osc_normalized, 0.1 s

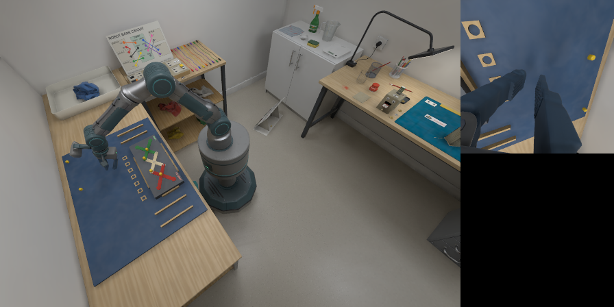R 646 -140 911, 26 -12 -96, 87 -40 29, 22. Base. Camera 406 668 1778, -31 -46 -83, -81 59 -2

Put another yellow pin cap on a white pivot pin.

[0.144, 0.000, -0.011, -0.007, 0.009, -0.075, 0.51, 0.000, 0.000, 0.000]
